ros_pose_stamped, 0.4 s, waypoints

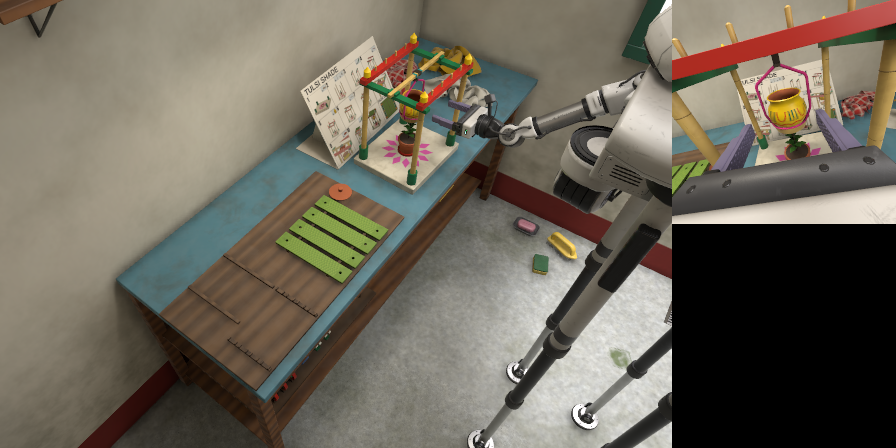R 698 -278 250, 99 -6 -8, -6 -100 1, 85. Base. Camera 229 929 1189, 38 -52 -76, -81 -59 -1
pose: {position: {x: 0.6985, y: -0.2776, z: 0.2495}, orientation: {x: 0.736, y: -0.019, z: 0.676, w: 0.022}}
gripper: {position: 0.0851}
base: {forward: 0.0000, left: 0.0000, turn_left: 0.000}

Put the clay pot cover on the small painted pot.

pose: {position: {x: 0.6509, y: -0.1988, z: 0.1992}, orientation: {x: 0.749, y: 0.000, z: 0.662, w: 0.000}}
gripper: {position: 0.0451}
base: {forward: 0.0001, left: 0.0001, turn_left: 0.000}
